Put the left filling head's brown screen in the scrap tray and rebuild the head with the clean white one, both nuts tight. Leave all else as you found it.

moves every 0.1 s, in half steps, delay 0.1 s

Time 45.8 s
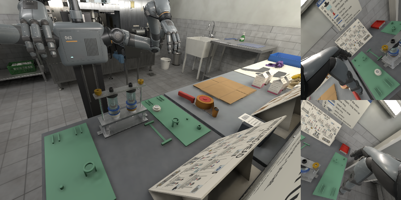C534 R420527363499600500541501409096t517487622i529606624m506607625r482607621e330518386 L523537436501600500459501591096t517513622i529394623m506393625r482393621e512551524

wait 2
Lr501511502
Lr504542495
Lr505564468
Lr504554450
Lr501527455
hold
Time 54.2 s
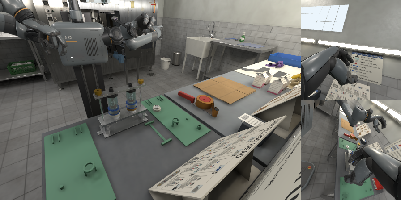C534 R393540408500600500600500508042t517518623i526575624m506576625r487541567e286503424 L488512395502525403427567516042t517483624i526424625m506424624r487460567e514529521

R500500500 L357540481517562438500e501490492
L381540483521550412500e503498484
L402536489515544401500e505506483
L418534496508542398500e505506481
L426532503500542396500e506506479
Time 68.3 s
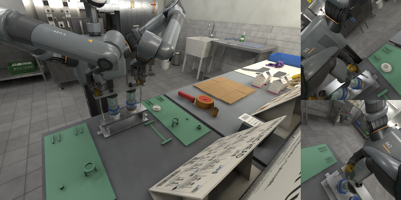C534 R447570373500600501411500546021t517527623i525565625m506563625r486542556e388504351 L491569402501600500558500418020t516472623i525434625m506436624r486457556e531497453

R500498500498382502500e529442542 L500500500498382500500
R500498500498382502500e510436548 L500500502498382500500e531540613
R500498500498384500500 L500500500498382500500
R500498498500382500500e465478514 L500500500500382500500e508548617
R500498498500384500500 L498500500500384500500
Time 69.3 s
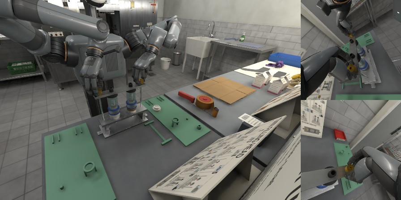C534 R447570373500600500487500401024t517526624i525567625m506564625r486542556e378493359 L491569402500600500557500582024t516475624i525434625m506435624r486457556e538514501

R502500498t500498500i500502500m500502500 L500500500500498500500t501501500i500497500m500497500
Rt500496500i500505500m500506500r500500501 Lt501503500i501495500m500495500r500500501
Rt500493499i501506499m500508499r500499505 Lt501505500i501494500m500494500r500501505
Rt500495500r500498508 Lt500504500m500495500r500503506
Rt500499500i500502500m500503500r500498508 Lt500502500i500498500r500503507
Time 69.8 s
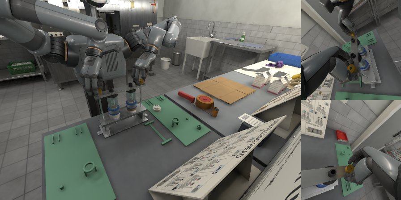C534 R447570373500600500489500401035t517520623i526572625m506571625r487542559e376493359 L491569402500600500555500584034t517479624i526428625m506429624r487458559e538514502

Lr500501506
Rr500500503
Ri500499500 Lr500500503
R500500502500510500500 L500500500500510500500
R500500502500530500500r500500501 L500500500500530500500
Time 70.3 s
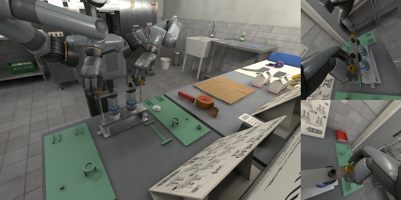C534 R447570373500600500488500401037t517520624i526573625m506573625r487540566e376493359 L491569402500600500556500583036t517480624i526426625m506427624r487460566e538514502

R500500500500558500500 L502502500500558500500e512494466
R502502498502590498500e568492504 L502502498500590500500
R502502498502610498500 L502502498502612500500
R500502498500616500500e556496508 L501500496500618502500
R498500498500618500500e538492513 L496500497500618502500
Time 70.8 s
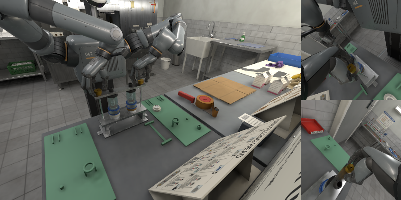C534 R447570373500600501424501435036t517520624i526573625m506573625r487540567e389492359 L491569402501600501597499524036t517480624i526426625m506427624r487460567e541510489

R498498500500618500500 L496498499500618500500
R498498502500618500500e498512487 L498500502498618500500
R498500500502616498500 L500502500500618500500
R498500498500616498500 L500500498500618498500e474486406
R496502497500616498500 L498500498498618498500
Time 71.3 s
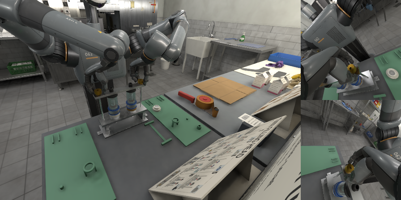C534 R447570373500600500408500538036t517520624i526573625m506573625r487540567e393493358 L491569402499600500565501424036t517480624i526426625m506427624r487460567e540507460

R498500502500618498500 L498500502498618498500e467484433
R498500502500618498500 L500500502500618498500
R498500502500618498500e399526497 L502498502498618498500e457454470
R498500502501616496500e386540500 L502500500498618500500e444428494
R498500502501616496500e381550510 L502498502498618498500e447426515
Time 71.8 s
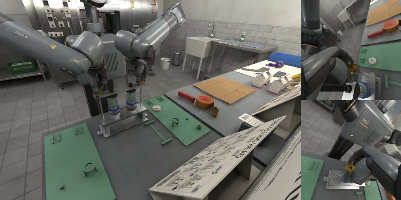C534 R447570373499600500492500600036t517520624i526573625m506573625r487540567e374498356 L491569402499600500462500407036t517480624i526426625m506427624r487460567e531501444

R498498502498618498500 L502498502498618498500e469450529
R498498502498618498500e386548537 L502498502500618500500
R501500504498614498500 L502500502500614502500
R502500502500604498500t499504500i499494500m500495500 L502500500500602500500t500495500i499506500m500504500e524500561
R504498503501580496500t499510500i499489500m500489500 L502500500500580500500t500489500i499512500m500510500
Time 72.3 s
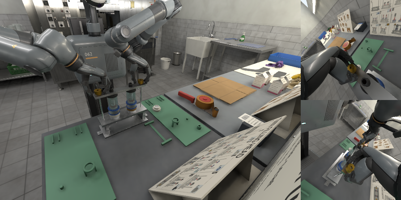C534 R447570373499600499584501554036t517520624i526573625m506573625r487540567e345510363 L491569402499600500400499490036t517480624i526426625m506427624r487460567e526491453

R500498500500552498500i499491500m500491500 L500500500500554500500t500497499i500502499m500501500
R500500498500526500500t500505499i500497499m500498499r500500499 L500500500500526500500t500493499i500504499m500503500r500500499
R500500498500500500500t502507498i500496498m500498498r500500497 L500500498500498500500t500489497i500505498m500503498r500500497
R498500498500472500500t502512496i500494497m500496497 L500500498500470500500t501486497i499507499m500506498
R500500498500444502500t502512497r500500497 L502500498500444500500r500500497e479488458
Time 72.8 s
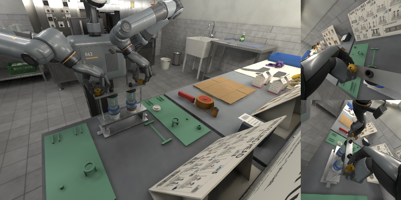C534 R447570373500600500596500528024t517527623i525567625m506566624r487540565e337514368 L491569402500600500402500518023t517473623i525433624m506434624r487460565e529492461

R502500500502414502500t501511497i499492498m500494498r500500497 L502500500500416500500t502487497i499507498m500504499r500500497
R502500502502394502500r500500497 L502500500500394500500t502488497r500500497
R502500502500386500500r500500497 L502500500500384500500t503487497r500500497e482506450
R502498502500382500500r500500497 L502500500500382498500r500500497
R500498502500382500500 L502500502500382498500
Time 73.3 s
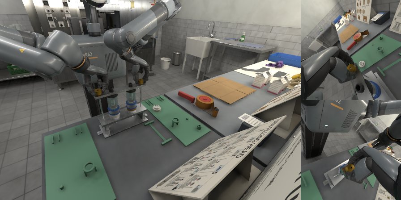C534 R447570373500600500540500592022t517527623i525566624m506565624r487540561e353508358 L491569402500600500423500436022t516473623i525434624m506435624r487460561e524491448

R500500502500382500500t500512497r500501497 L502500502500382500500r500499497e514516498
R501500504500382502500 L502500502500382500500
R499498504498382502500e599484493 L502500502500382500500e527512531
R499498504498382502500 L504500503498382500500
R499500504498382502500m500496499r500501499e574482509 L501500504498380500500r500498499
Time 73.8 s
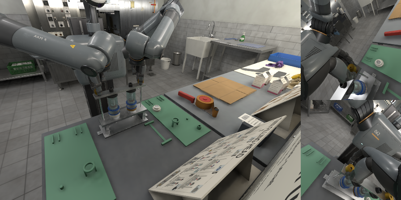C534 R447570373500600500436500577022t517527623i525566624m506565624r487541557e380505350 L491569402501600501521500402022t516472623i525433624m506435624r487459557e528495448

R499500504498382502500 L501500504498380502500
R499498504498382500500e541470523 L501500504498382502500e538528594
R501500504498382500500e526438547 L501500504500382500500e541542605
R499500504498382500500e507436550 L501500504500382500500
R499500504498382500500 L501500504498382500500e517546621
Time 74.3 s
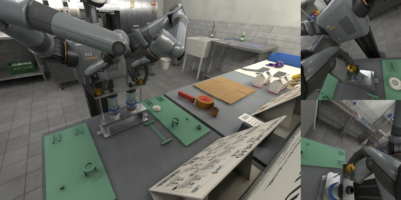C534 R447570373500600501402500478022t517527623i525566625m506565624r486542556e394497356 L491569402501600501597500475022t516472623i525433624m506434624r486457556e538501469

R497500504498380500500 L500500502498382500500
R500500502498384500500e444490504 L499500504498384500500t504488497
R500500502498392500500t499508498i500494499m500497499 L499500504496390499500t503492498i499506499m500503499
R500500502498414498500t500502500i500498500m500499500 L500500502496414499500t500498500i500502500m500501500
R500500502498440498500t500499500i500501500m500501500 L500500500498440500500t499501500i500499500m500499500
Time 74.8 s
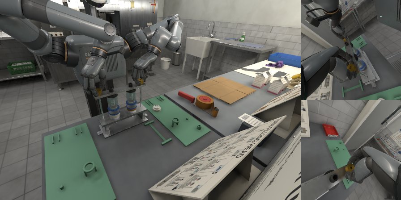C534 R447570374499600500469500405022t517528623i525567625m506566624r486542556e384491360 L491569403500600500570500571022t517472623i525432625m506434624r486457556e538512498

R500500500500468498500t500498500i500501500 L500500500500470500500t499502500m500499500
Rt500498500i500502500m500502500 L500500500500490500500t500502500i500498500m500498500
Rt500497500i500502500m500502500 Lt500502500i500498500m500497500
Rt500495500i500504500m500506500r500499502 Lt501505500i500495500m500495500r500501502
R500500500498500500500r500499505 Lr500501505
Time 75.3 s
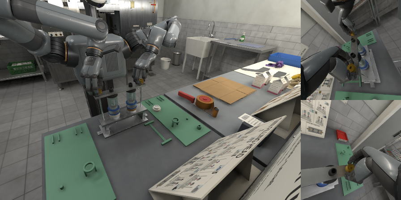C534 R447570374500600500489500401028t518525623i526570625m506568625r486542556e376493359 L491569402500600500555500584028t516475624i526430625m506431624r486457556e537514502

Rr500498506 Lt501504500i500498500r500501505
R500500500500500500500r500498506 Lr500501505
R500500500500504500500r500499505 L500500500500506500500r500501505
R500500500500524500500r500500504 L500500500500524500500r500501505
R500500500502550498500e544486506 L500500500500548500500
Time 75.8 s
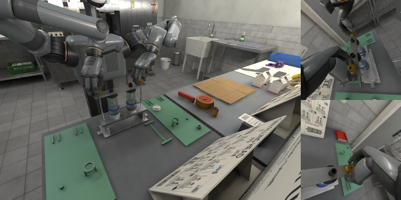C534 R447570374500600500486500401036t517521623i526573625m506573625r487540565e377493359 L491569403500600500558500581035t517479624i526427625m506427624r487459564e537514502

R502500500502582498500t499499501 L502502500500580500500e518490446
R502500500500606500500r500500501 L502502498500606500500
R500502498500614500500e561506499 L503502496500616502500
R499502496502618500500 L499500496500620502500
R496500497502618498500e520516489 L496500497500618500500
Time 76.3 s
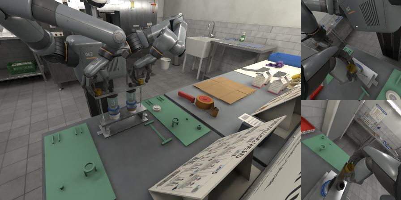C534 R447570374500600500415500447037t517520624i526573625m506573625r487540567e392492360 L492569403500600500600500509035t517479624i526427625m506427624r487459566e541510485

R496500499500618498500 L496498499500618500500
R498500500500616500500e484516487 L498500500500618500500e484486394
R500500500502616500500 L500500500500618500500e472478404
R500500500500618498500 L500500500498618498500
R498500500500618498500 L498500500498618498500e468482429
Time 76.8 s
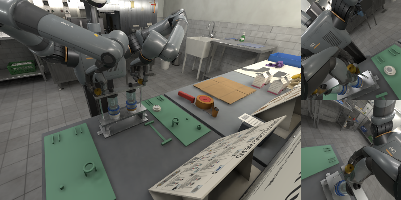C534 R447570374499600500415500552037t517520624i526573625m506573625r487540567e391496356 L491569402499600500553501415035t517479624i526427625m506427624r487459566e539506457

R496500499500616498500 L498500500500618498500
R496500499500616498500 L500500500498618498500e460466463
R498500500500618498500 L502500500498618498500e447438489
R500498502499618496500e384536514 L502498502498618498500e446428509
R497498504499616496500 L501498504498618500500e461440528
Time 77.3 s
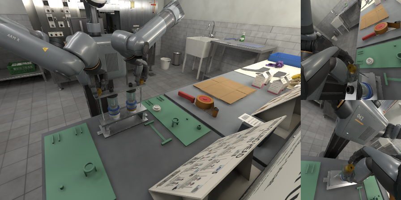C534 R447570373499600500508500600037t516520624i526573625m506573625r487540567e370500356 L491569402499600501448500414035t517479624i526427625m506427624r487459566e528498444

R498500502498618498500e385550531 L502498502498618500500
R500500502498616498500 L502500500500616500500
R502500500500610498500t500505500i500496500m500497500 L502500500500610500500t500497500i500503500m500502501e522498559
R502498500500588498500t500510500i499490500m500491500 L502500500500588500500t500492500i499508500m500507501
R502498502500562498500t500504499i500496499m500496500 L500498500500562500500t500489500i499511500m500511500
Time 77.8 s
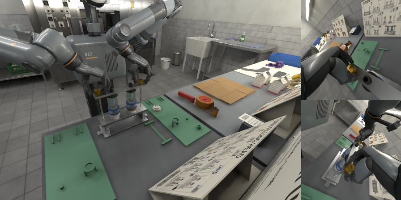C534 R447570373500600500590500544033t517522624i526571625m506572625r487540567e342511365 L491569402500600500400500502033t517478624i526428625m506428625r487459566e526490455

R502500500500534498500t501507498i500496499m500497499r500500499 L500500500500532500500t500496499i500502499m500502499
R500500498500508500500t502510497i500495498m500497498r500500497 L500500500500506500500t501493498i500502499m500501498r500500498
R500500500500478500500t502515497i499493499m500495498 L500500498500480500500t501488496i500504498m500501498r500500497
R500498500500454500500t501513497r500500497 L502500498500454500500m500503499
R500498500500424502500r500500497e545486465 L502500500500422500500t501488497i500506498m500504499r500500497e473490447
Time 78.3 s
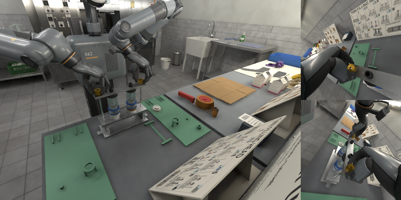C534 R447570373501600500594500535022t517528623i525567625m506566624r487540564e338513367 L491569402500600500401500512023t516473623i525433624m506434623r487459564e529491460

R502500500500400502500i499493498r500500497 L502500500500398500500r500500497
R502500502502386502500t501509498r500500497 L502498500500386498500e477502445
R502500502500382502500t501511498r500500497 L504498501500382498500r500500497
R503498505500382500500t501511497e609478458 L504498503500380500500m500504499e502514478
R501498504500382500500r500501497 L502498502500380500500
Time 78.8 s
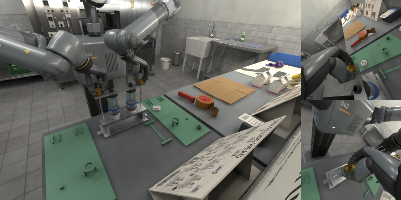C534 R447570373500600500525500597022t516528624i525567625m506566624r487540560e357509356 L491569402500600500433500426022t515472623i525433624m506434623r487459560e523491447

R499500504500382502500 L502498502500380500500t503489497i500506499r500499497
R501500504498380502500e601480493 L501498504500380500500e526512527
R501498504498380500500 L501498504500380500500
R499498506498382500500r500501499e578480510 L501498504500380500500
R499498504498382502500 L500498502500382500500r500499499
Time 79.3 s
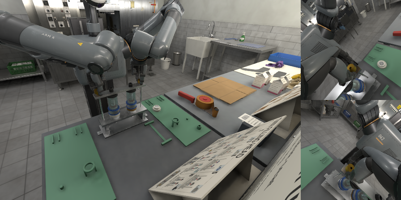C534 R447570373501600501425500566022t517527623i525567625m506565623r487541557e383504350 L491569402500600500537500407022t516472623i525433624m506434624r487458557e529495450

R499498504496382501500e548474518 L499498504498382500500e541526588
R499498504496382499500e532446540 L499498504498380500500e545542605
R499498504496382499500e511432551 L499498504498380500500
R497498504498380500500e489452539 L499498504498380500500e520546619
R498498502498380500500 L499498504498382500500
